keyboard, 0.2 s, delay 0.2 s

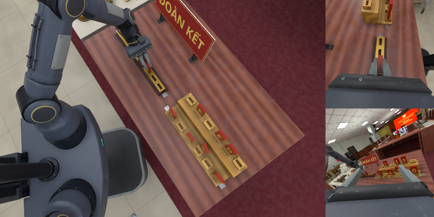R -50 593 -184, 47 7 88, 80 39 -45, 110. L -97 812 426, 35 79 -51, -83 0 -56, 11. Camera 894, -3 97 26, 100 3 0

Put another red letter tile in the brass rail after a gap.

L> f3 x11
